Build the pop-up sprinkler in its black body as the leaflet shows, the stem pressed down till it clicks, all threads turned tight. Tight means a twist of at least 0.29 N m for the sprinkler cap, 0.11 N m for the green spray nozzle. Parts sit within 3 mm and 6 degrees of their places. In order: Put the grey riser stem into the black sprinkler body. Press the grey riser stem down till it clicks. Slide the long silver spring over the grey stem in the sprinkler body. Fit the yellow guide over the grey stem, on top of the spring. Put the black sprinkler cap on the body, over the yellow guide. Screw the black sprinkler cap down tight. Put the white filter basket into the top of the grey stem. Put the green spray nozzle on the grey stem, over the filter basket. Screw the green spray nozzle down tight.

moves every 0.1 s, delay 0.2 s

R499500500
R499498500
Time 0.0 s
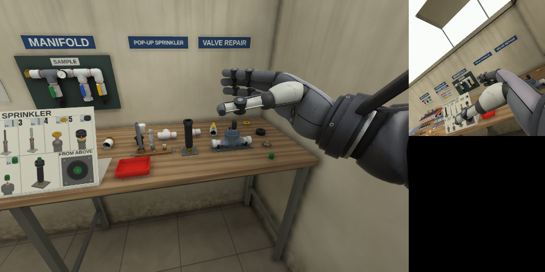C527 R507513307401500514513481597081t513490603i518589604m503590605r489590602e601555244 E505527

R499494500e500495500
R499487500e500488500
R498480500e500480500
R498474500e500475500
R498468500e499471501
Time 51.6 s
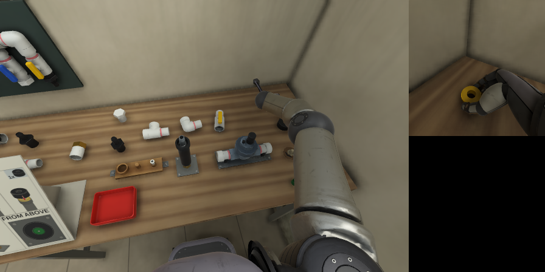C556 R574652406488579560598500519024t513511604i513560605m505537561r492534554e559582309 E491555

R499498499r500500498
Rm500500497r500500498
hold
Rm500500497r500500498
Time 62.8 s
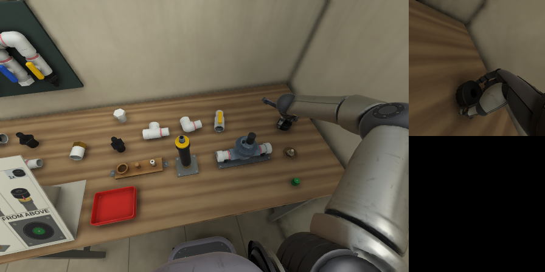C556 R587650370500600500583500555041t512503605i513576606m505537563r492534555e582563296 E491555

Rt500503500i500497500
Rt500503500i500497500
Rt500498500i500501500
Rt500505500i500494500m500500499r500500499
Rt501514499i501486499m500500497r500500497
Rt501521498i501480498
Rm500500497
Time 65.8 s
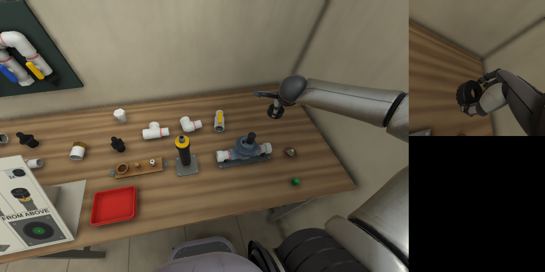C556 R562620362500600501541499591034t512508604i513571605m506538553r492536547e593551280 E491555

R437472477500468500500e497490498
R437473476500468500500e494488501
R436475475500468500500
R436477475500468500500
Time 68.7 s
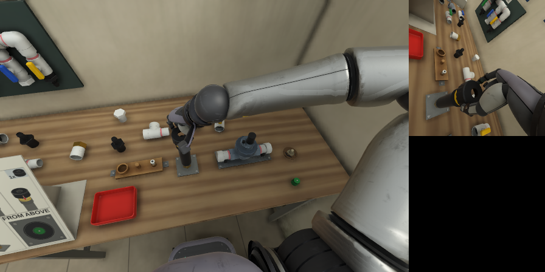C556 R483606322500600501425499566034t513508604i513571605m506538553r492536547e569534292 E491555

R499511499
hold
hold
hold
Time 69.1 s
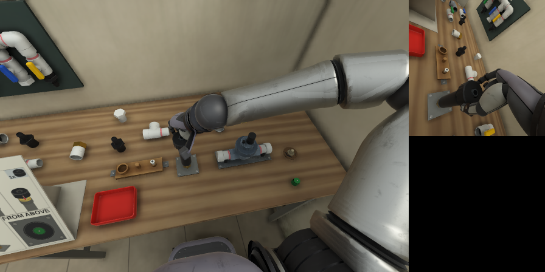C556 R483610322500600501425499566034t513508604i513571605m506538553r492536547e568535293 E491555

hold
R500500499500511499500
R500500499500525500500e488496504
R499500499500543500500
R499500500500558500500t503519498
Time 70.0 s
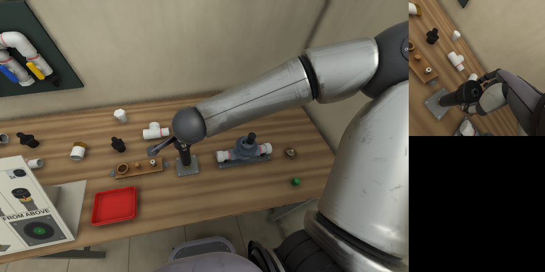C556 R483610323500600499490501599034t513508605i513571605m506538553r492536547e552530296 E491555

R499500499501575500500
R499501499501575500500
R500501499500575500500
R499501499500574499500
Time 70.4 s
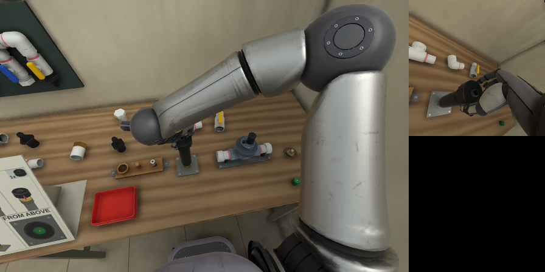C556 R483610323499600500566501575034t513508605i513571605m506538553r492536547e533529298 E491555

R499500499500574499500
R499500499500574499500
R500500499500574500500
R500501499500574500500
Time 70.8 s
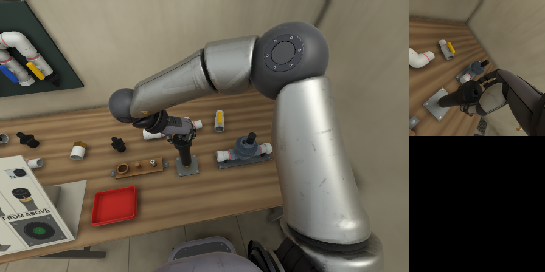C556 R483610323500600500600500504034t513508605i513571605m506538553r492536547e523535301 E491555

R500501499500575500500
R500501499500575500500
R500500499500575500500e528512511
R500501499500575501500e544518514
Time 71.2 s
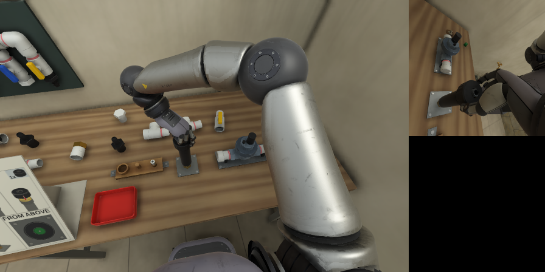C556 R483610323500600501572501430034t514508605i513571605m506538553r492536547e524541304 E491555

R500501499500575501500e559525515
R500501499499575501500e570531512
R500500500499575501500t501521497e573529505
R500500500499574501500
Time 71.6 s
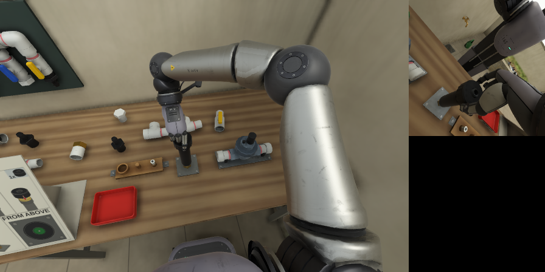C556 R483610322500600501499501400034t514507605i513570605m506538553r492536547e540546308 E491555

R500500499500566501500
R500500499500556501500t501516499i500485499
R499500499500540501500t501505500i500495500
R499500500500525501500t501499500i500501500
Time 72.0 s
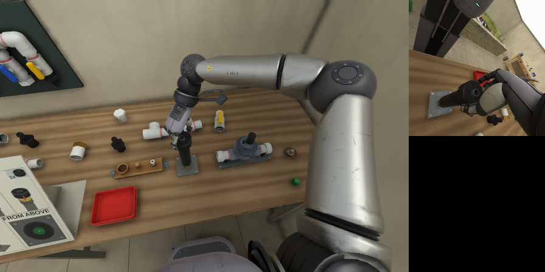C556 R483610323501600500432501426034t512508605i513571605m506538553r492536547e558549306 E491555

R499500500500513501500t501498500i500502500
Rt501497500i500503500
Rt501496500i500503500
Rt500493500i500507500m500499504r500499504
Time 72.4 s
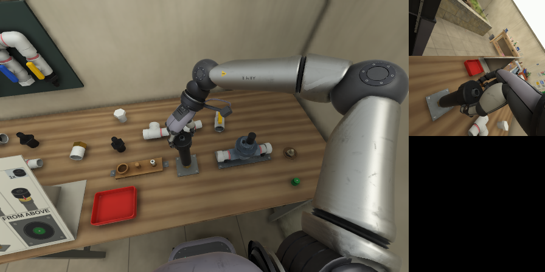C556 R483611323500600500418500443038t512505605i513574605m506538553r492536547e563548303 E491555

Ri500505500m500500505
Rm500500505r500499505
R499500499500496500500m500500505r500499505
R499500499501477499500m500499504
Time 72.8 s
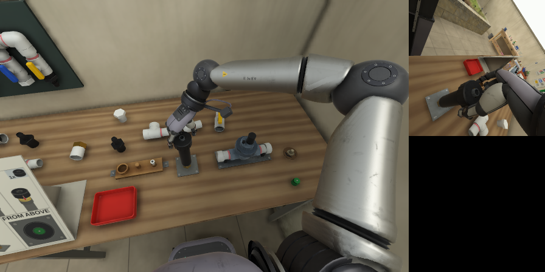C556 R483611323500600500417500444047t513499605i513580605m506537557r492535551e563548303 E491555

R499500499501455499500m500499503
R499500499500438499500m500500502r500500501
R498500500499430500500
R498499500499427500500
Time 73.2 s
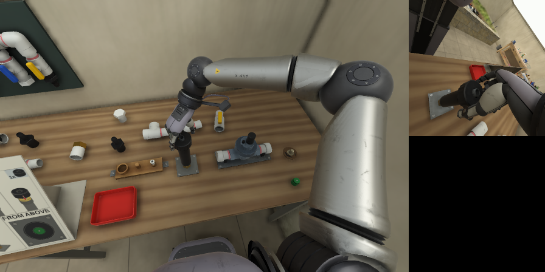C556 R484611323501600501443501418047t513498605i513580605m506536562r492534555e556551307 E491555

R499499499499425500500
R499499498500425499500
R499498498500425499500e455495498
R498498499500425499500e457479490
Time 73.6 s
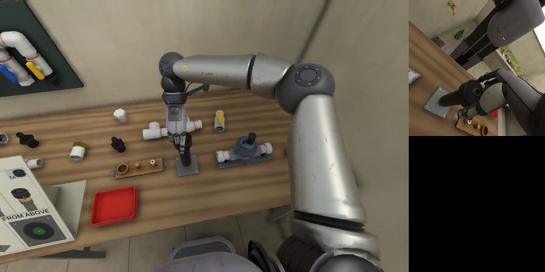C556 R484611323499600501520501402047t513498605i513580605m506537562r492534555e539554310 E491555

R498498499500425499500e460463482
R499498499500425499500e467456477
R500499499500425498500e478456475
R501499499500425498500
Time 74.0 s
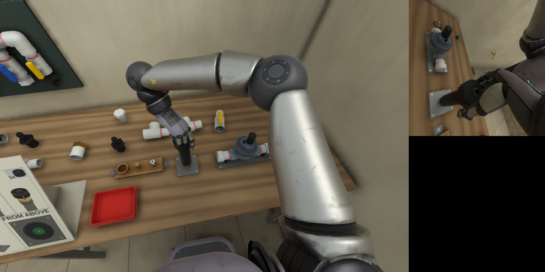C556 R483611323499600501585501448047t513498605i513580605m506537562r492534555e526545306 E491555

R501499499500425498500
R500499499499425499500
R500499499499425499500
R499499498500425499500
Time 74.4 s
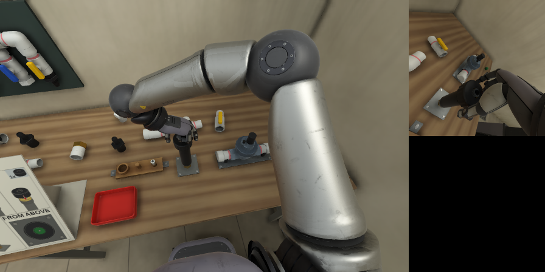C556 R484611323500600501596500527047t513498605i513580605m506537562r492534555e526535301 E491555

R499499498500425499500
R499499498500425500500
R499499498500425500500
R500499498500425500500
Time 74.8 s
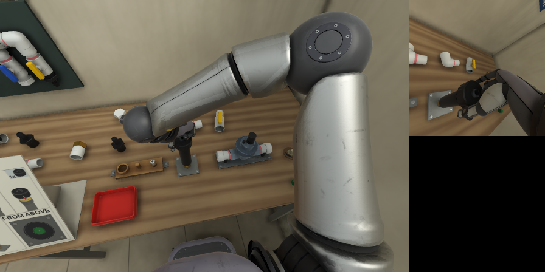C556 R483611323500600500546500589047t513498605i513580605m506537562r492534555e539530299 E491555

R500499498501425500500
R500499498501426500500
R500499498501429500500t500503500i500497500
R499499499502444500500t500505500i500495500
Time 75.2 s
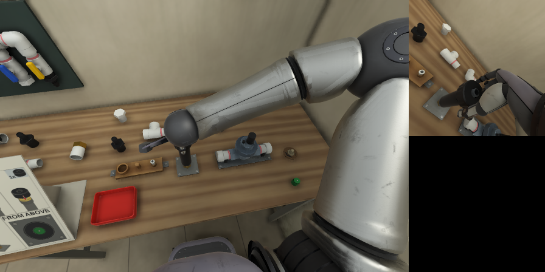C556 R483611323500600499467501594047t513498605i513580605m506537562r492534555e559533297 E491555

R499498500502463501500
Rt500504500i500495500
Rt500504500i500495500
R498499499500497500500i500495500
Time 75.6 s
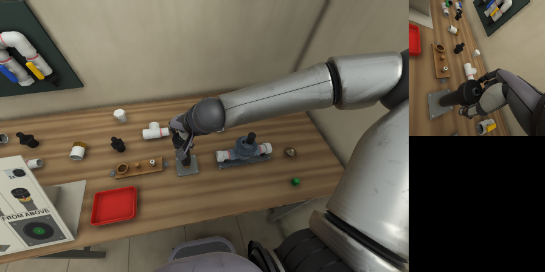C556 R483611323500600500426500567040t513503605i513575605m506537562r492534555e568536294 E491555

Rt500503500i500501500
Rt500503500i500501500
Rt500502500i500496500
Rt501513499i501484499m500500498r500500499
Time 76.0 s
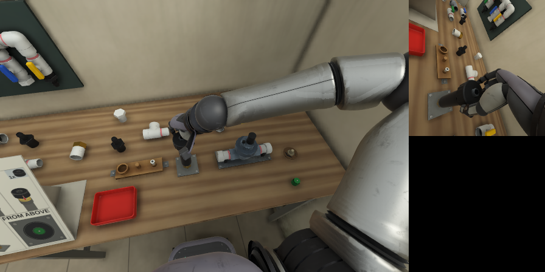C556 R483610323500600500424500565036t512507605i513574605m506537562r492534555e569536294 E491555

Rt502524497i502473496m500500497r500500497
Rt502528495i502471494
Rt503530494i503470494m500500497
R500500499r500500498
Rt502530494m500500497r500500498
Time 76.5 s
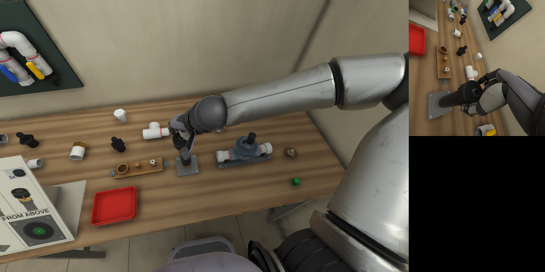C556 R483611322500600500424500565033t512508605i512570605m506537559r492534552e569536294 E491555

Rt502529494r500500498
hold
Ri502470493m500500498r500500498
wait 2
R500500499500512500500m500501498r500501499
R500500499500525500500
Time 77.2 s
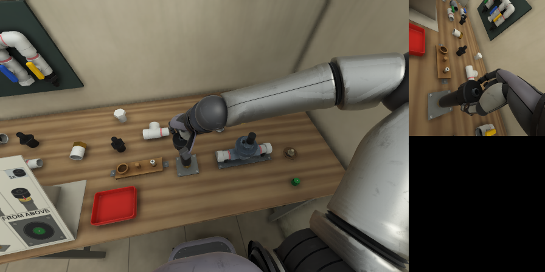C556 R483611323500600500424500565033t512509605i513571605m506537555r492534549e569536294 E491555

R499500499500544500500e473490507
R499500499500558500500
R499500499500568500500r499501499
R499500499501573500500
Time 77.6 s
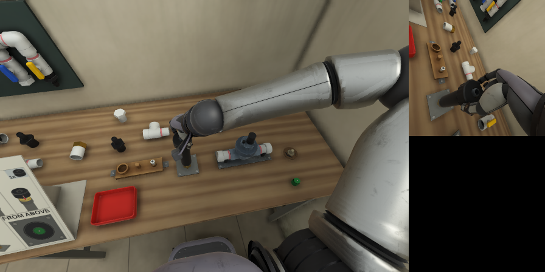C556 R483611322500600500446501584033t512509605i513571605m506538553r492535548e562534296 E491555

R500500499501574500500
R500500499501575500500
R500500499501575500500
R500500499501575499500
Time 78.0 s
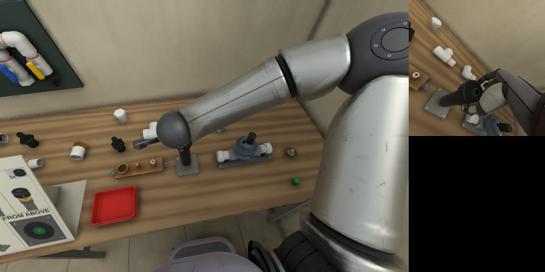C556 R483611323500600499521501598033t512509605i513571605m506538553r491536547e543530298 E491555

R500500499500574499500
R500501499500574500500
R500500499500574500500
R500500498500574500500
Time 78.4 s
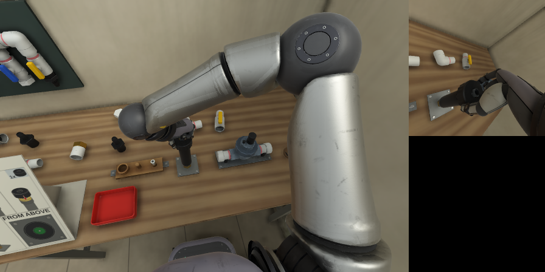C556 R484611323500600500586500552033t512508605i513570605m506538553r491536547e528533300 E491555

R500500498500574500500
R500501498500574500500
R500500499500574500500
R500500499500574500500
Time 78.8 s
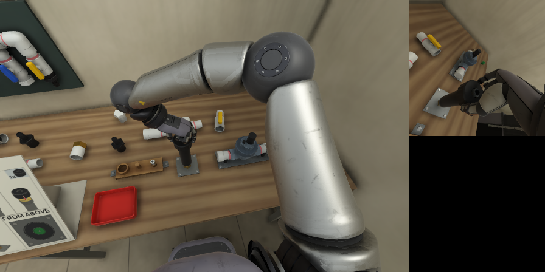C556 R484611323500600500596500473033t512508605i513570605m506538553r491536547e523539303 E491555

R500500499500574500500
R500501499500574501500e542513511
R500501498500575501500e558522513
R500501498500575501500e570529511
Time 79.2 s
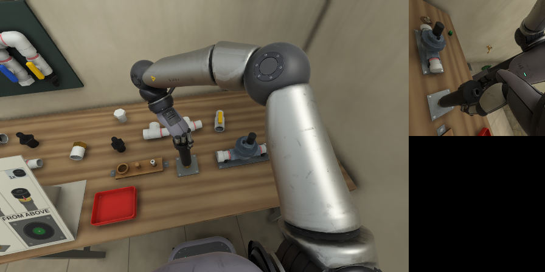C556 R484611323500600501548501412033t512508605i513570605m506538553r491536547e530543306 E491555

R500500499499575500500e572527504
R500500499499573500500e570520495
R500500499500566501500
R499500499500555501500t503523497i501478497
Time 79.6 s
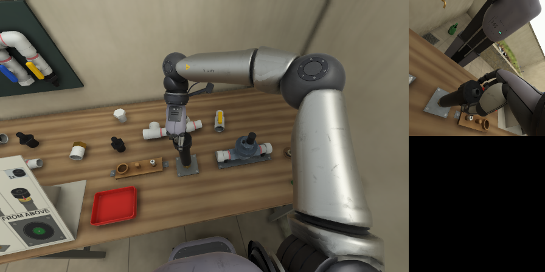C556 R483611322501600501469501405033t511508605i513570605m506538553r491536547e551551308 E491555

R499500499500540501500t501508500i500492500
R499500499500525501500t500499500i500501500
R499500499501513500500t500498500i501502500
R499500500501506500500t501497500i501503500
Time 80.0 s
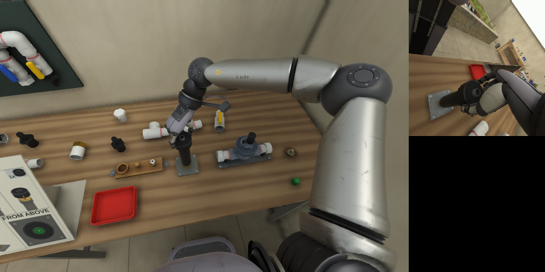C556 R483611322500600500422500437035t511507605i512571605m506538553r491536547e562550304 E491555

Rt501496500i500503500
Rt502491500i500509500m500499504r500499504
R499499499t501493500i499506500m500500505
Rt501496500i500503500m500500505r501499505
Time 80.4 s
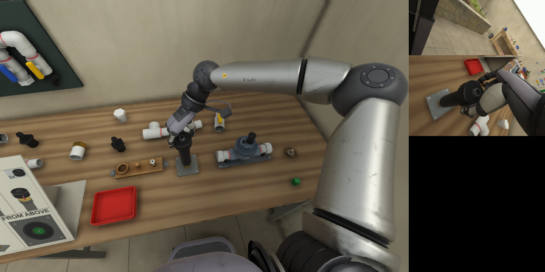C556 R483611323500600500417500444041t511503605i513575605m506538553r491536547e564549303 E491555

R499499499500496500500m500500505r501499504
R499500499500477500500t500501500m500499504r500499504
R499500499500455500500t500501500m500499503
R499500499500438499500
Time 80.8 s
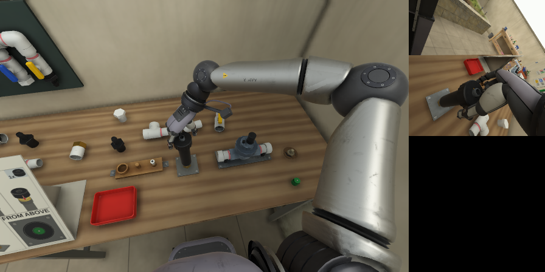C556 R483611323500600500419500442049t512498605i513580605m506537560r492534553e563550304 E491555

R498499500500429499500r500500501
R498499499500426499500
R498499499499425500500
R499499498499425499500
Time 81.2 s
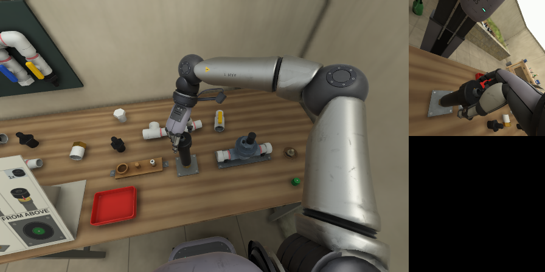C556 R484611323500600501470501405047t512499605i513580605m506536562r491534555e547554309 E491555

R499499498499425499500e455496499
R498498499500425499500e458478491
R498498499500425499500e461462483
R499498499500425499500e466453476
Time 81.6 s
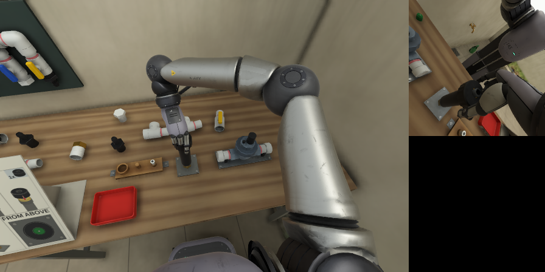C556 R484612323500600501549501413047t512499605i513580605m506536562r491534556e533553310 E491555

R500499499500425499500e478456476
R501499499500425498500
R501499499500425498500
R501499499499425498500
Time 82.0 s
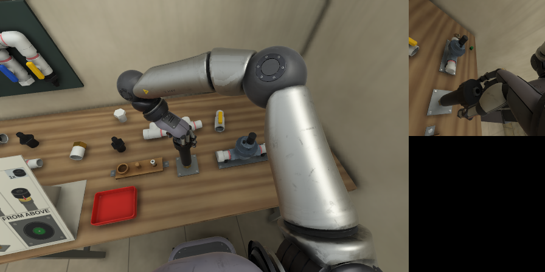C556 R483611323499600501597501476047t512499605i513580605m506536562r491534556e525539303 E491555

R500499499499425499500
R499499498500425499500
R499499498500425500500
R499499498500425500500
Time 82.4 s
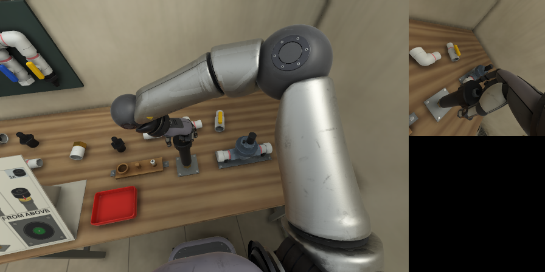C556 R484611323500600500584500555047t512499605i513580605m506536562r491534556e532533301 E491555

R499499498500425499500
R500499498501425499500
R500499498501425499500
R500499498501426500500
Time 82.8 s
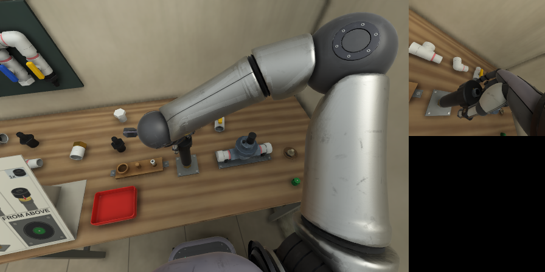C556 R483611323500600500517500599047t512499605i513580605m506536562r491534556e549531299 E491555

R500499498501429500500t500503500i500497500
R499499499501444501500t500504500i500495500
R498498500501463501500t500504500
R498498500501481501500t500504500i500495500
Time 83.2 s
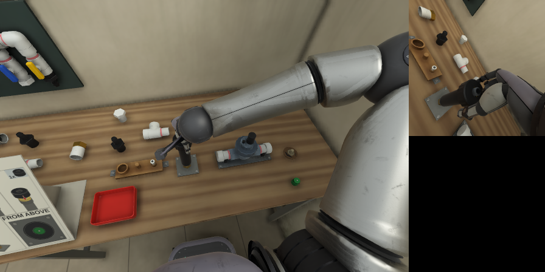C556 R483612322501600499442501581045t512500605i513578605m506536562r491534556e566536295 E491555

Rt500503500i500495500
Rt500503500i500495500
Rt500503500i500501500
Rt500503500i500501500
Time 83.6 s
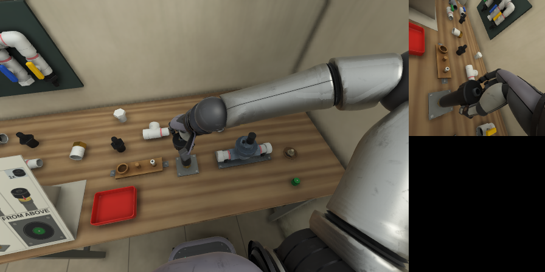C556 R483611322500600500424500566038t513504605i513573605m506536562r491534556e569537294 E491555

Rt500503500
Rt500503500
Rt500503500
R499500500500501500500t501508500i501490500r500500499
R499500499500510500500t501519498i501479498m500500498r500500498
R499500499500523500500t502528494i502470495m500500497r500500497
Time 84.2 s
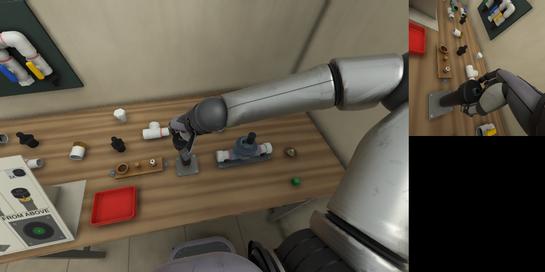C556 R483611322500600500424500566035t512508605i513574605m506536562r491534555e569537294 E491555

R499500499500541499500e475491507
R499500500500557500500t503529494i503469494m500500497r500500498
R499500500500567500500r500500498
R499500500501572501500m500500497r500500498
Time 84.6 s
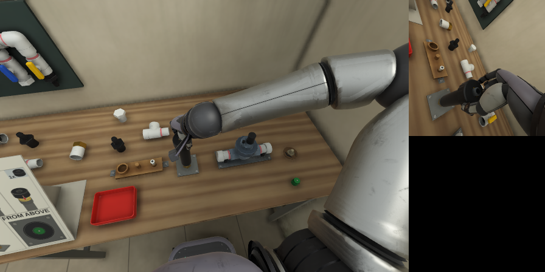C556 R483611322501600499452501588032t512510605i513572605m506536559r491534552e562534296 E491555

R499500500501574500500t503529493r500500498
R499500500501575500500
R499500500501575500500i501470494m500500498r500501498
R500500500501574500500
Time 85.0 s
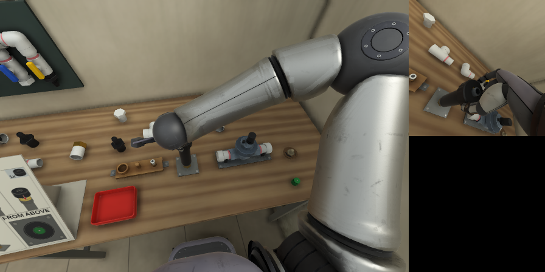C556 R483611323500600499529501596032t512509605i514571605m506536556r491534550e543530299 E491555

R500500500500574500500
R500500499500574500500i503471494m500501498r500501498
R500500499500574500500
R500500499500574500500
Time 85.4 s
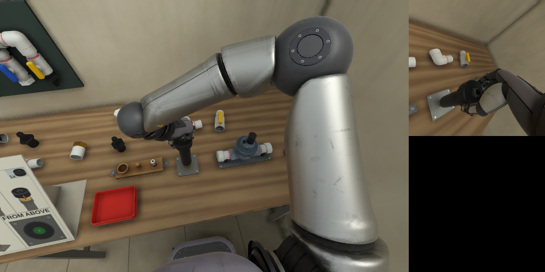C556 R484611323499600500589500545033t512509605i512571605m506537554r491535548e529534301 E491555

R500500499500574500500
R501500499500574500500
R501500499500574500500
R501500499500574500500
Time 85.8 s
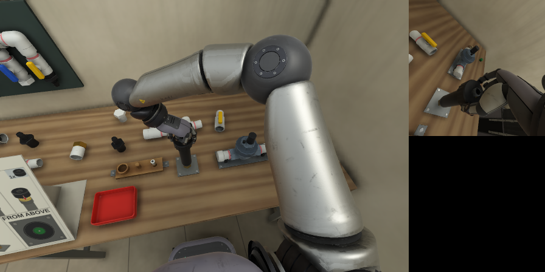C556 R484612323500600501594500466033t512509604i514571605m506537553r491535547e524540303 E491555

R501500499500574501500
R500500498500575501500e541514512
R500500498500575501500t505530493r500501500e557522513
R500500498499575501500e568527510
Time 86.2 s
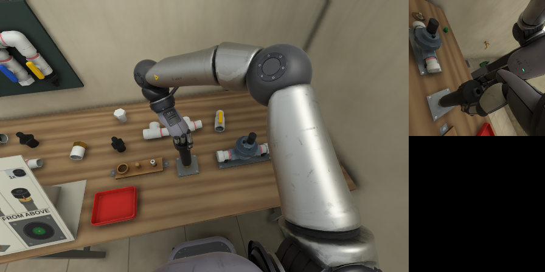C556 R484612323500600501541501409033t511509604i514571605m506537553r491535547e530544306 E491555

R501500499499575501500e571525503
R500500499500574500500
R500500498500567500500
R500499498500556501500t503525495i501477496
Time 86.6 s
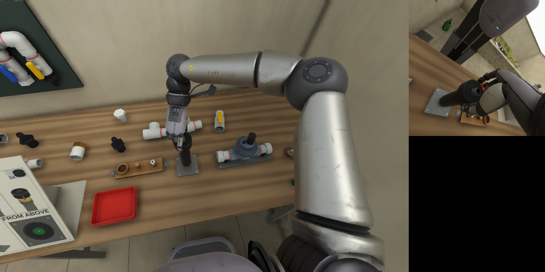C556 R483612323500600500461501408033t512509604i513571605m506537553r491536547e550551308 E491555

R500499498500541501500t501510500i500491500
R500499498500526501500t500499500i500501500
R499500498501514500500t501498500i501502500
R499500499t502497500i501503500
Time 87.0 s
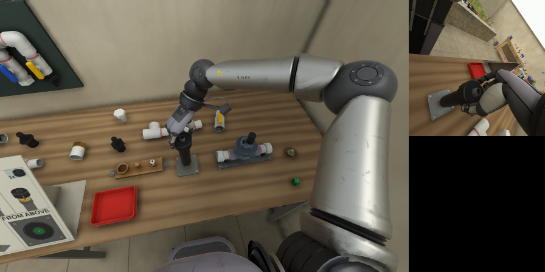C556 R483612322500600500421500439035t511507604i513572605m506537553r491536547e562548304 E491555

Rt501496500i500503500
Rt501489499i500509500m500499504r500499503
R499499499t500492500i499506500m500500505r500498505
Rt500496500i499503500m500500506r500498506
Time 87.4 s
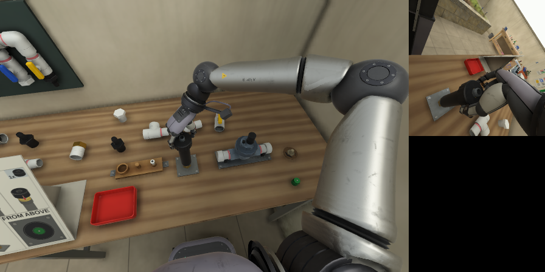C556 R484612322500600500417500444043t512502604i513577606m506537553r491536548e563548303 E491555

R499499499500497500500m500500505r500499505
R499499499500479500500i500499500m500500504
R499500499500457500500t500501500m500500503r500500502
R499500500500439500500
